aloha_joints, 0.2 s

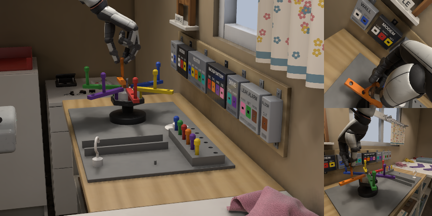R joints -17 -6 118 -25 39 12, 570 141 211, -1 -3 -100, 100 8 -1, 7, tips 21 51 177, 34 77 178, 9 81 178, -15 61 80, -31 59 72. Torso joints 443. Base. Camera 243 -1760 583, 23 93 -28, 97 -24 0
[-0.295, -0.107, 2.054, -0.442, 0.685, 0.201, 0.05, 0.021, 0.051, 0.177, 0.034, 0.077, 0.178, 0.009, 0.081, 0.178, -0.015, 0.061, 0.080, -0.031, 0.059, 0.072, 0.443, 0.000, 0.000, 0.000]

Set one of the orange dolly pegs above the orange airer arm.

[-0.294, -0.101, 2.074, -0.444, 0.655, 0.223, 0.00, 0.021, 0.058, 0.175, 0.033, 0.074, 0.177, 0.008, 0.076, 0.176, -0.015, 0.061, 0.080, -0.030, 0.059, 0.073, 0.443, 0.000, 0.000, 0.000]
